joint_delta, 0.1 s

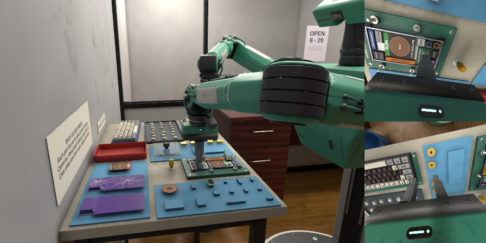R joints 132 51 -123 124 -68 78 -118, 458 -236 117, 0 0 -100, -2 100 0, 36. L joints 103 16 -102 98 101 -80 -10, 541 -12 35, 0 0 -100, 100 2 0, 0. Torso joints 464. Base. Camera 692 735 377, -12 -95 -27, -99 13 -1

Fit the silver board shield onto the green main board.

R499500500499500500499500 L493499496500492505502501 B500500500
